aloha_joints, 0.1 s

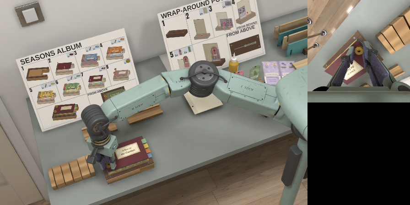R joints -41 104 -101 56 -73 89 -37, 464 619 77, 0 0 -100, 73 69 0, 20. Torso joints 618. Base. Camera -391 688 1337, 62 -19 -76, -39 -92 -9
[-0.718, 1.815, -1.754, 0.980, -1.268, 1.559, -0.653, 0.17, 0.618, 0.000, 0.000, 0.000]

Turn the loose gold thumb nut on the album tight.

[-0.723, 1.835, -1.794, 0.979, -1.229, 1.541, -0.140, 0.11, 0.618, 0.000, 0.000, 0.000]
